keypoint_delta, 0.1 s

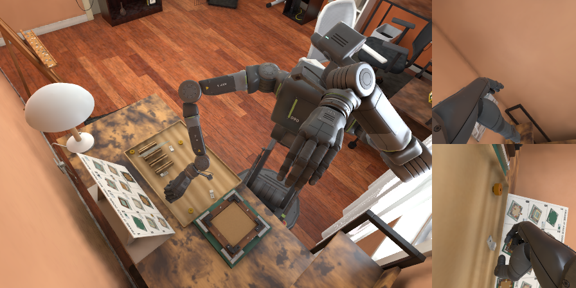R -131 1108 524, -77 64 10, -13 0 -99, 17, tips 17 24 106, 17 67 108, 6 43 75, -10 40 66, -21 39 59. L 184 435 266, -33 81 -49, 46 59 67, 96, tips 15 12 123, 21 -106 124, 4 -106 125, -13 -107 122, -28 -104 102. Base. Camera 1145, 7 81 59, 100 -8 0

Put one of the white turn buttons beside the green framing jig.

R500500500500500496501500505t500504499i500496499m500500499r500501500l500500500 L500500500 B500500500
